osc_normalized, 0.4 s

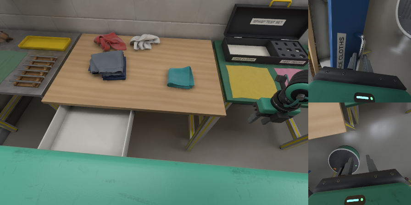R 400 -370 932, 1 0 -100, 0 -100 0, 40. L 179 355 708, 71 -1 -70, -70 0 -71, 20. Base. Head 5 57. Camera 122 6 1439, 54 5 -84, 9 -100 0

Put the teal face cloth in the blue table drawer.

[0.000, 0.000, 0.000, 0.000, 0.000, 0.000, 0.27, -0.161, 0.047, 0.215, -0.001, 0.011, 0.014, 0.42, 0.000, 0.000, 0.000, 0.000, 0.000]
